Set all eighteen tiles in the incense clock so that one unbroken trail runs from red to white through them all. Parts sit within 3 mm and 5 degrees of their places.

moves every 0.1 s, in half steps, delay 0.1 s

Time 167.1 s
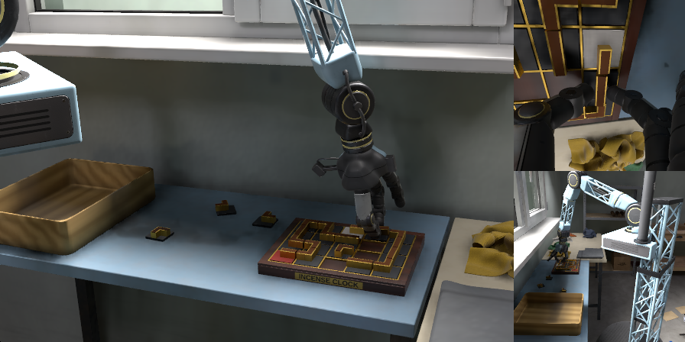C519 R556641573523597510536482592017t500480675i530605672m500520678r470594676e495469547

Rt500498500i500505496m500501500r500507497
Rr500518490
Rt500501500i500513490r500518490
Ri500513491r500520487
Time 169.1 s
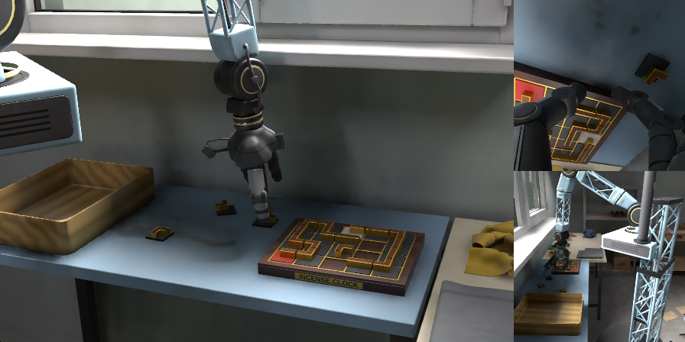C519 R495634584512599504501496600032t500471676i530625657m500526678r470622659e466453566

R375508524492478509500
R375512524494478510500
R375518524495478509500
R377520523496478507500
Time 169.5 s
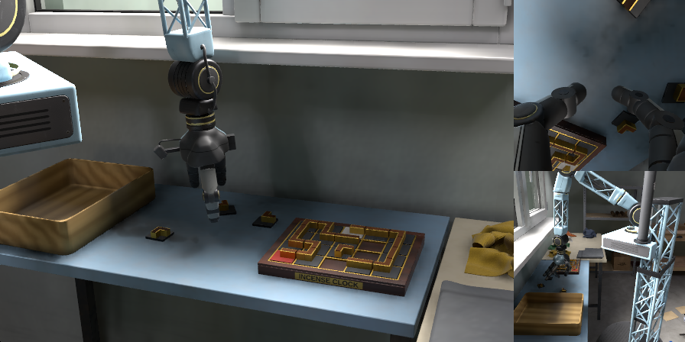C519 R468636589506600501485500599032t500471676i530625657m500526678r470622659e451452575

R388522520496480507500
R406520517496482507500
R433514512497488505500
R456508507498492503500
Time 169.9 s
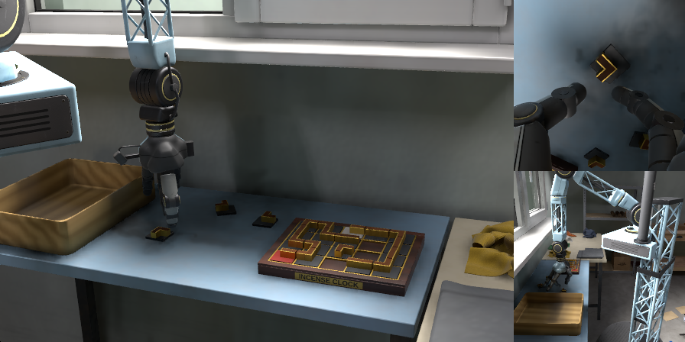C519 R446640593502600498471502596032t500471676i530625657m500526678r470622659e437456583

R477504503m500501500
R492502502501498503500
hold
hold
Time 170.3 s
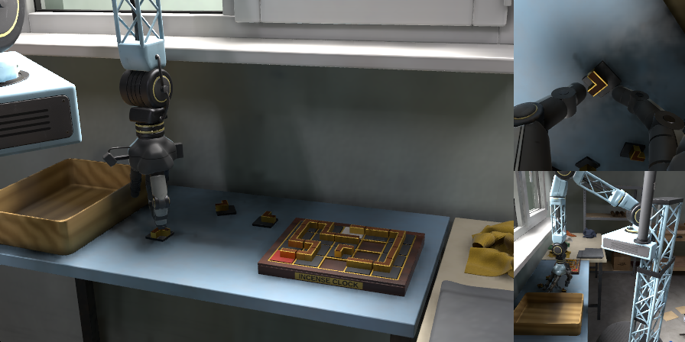C519 R442641594501600498468502595032t500471676i530625657m500527678r470622659e434457585

R500502500500498500500
R500508500500496500500
R500514500500496500500
R500518500
